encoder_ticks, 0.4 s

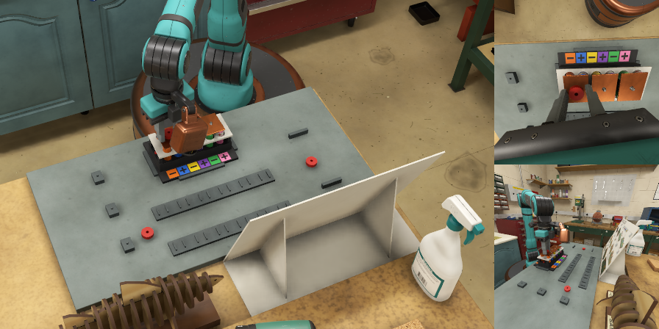R joints 27 2 96 0 81 -48, 613 -282 111, 0 0 -100, -36 93 0, 33. Base. Camera 1774 -478 1411, -61 20 -77, 26 96 5
2355,2073,3142,2046,2975,1502,33,0,0,2048

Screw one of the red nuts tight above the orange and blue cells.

2356,2073,3142,2047,2974,819,33,0,0,2048
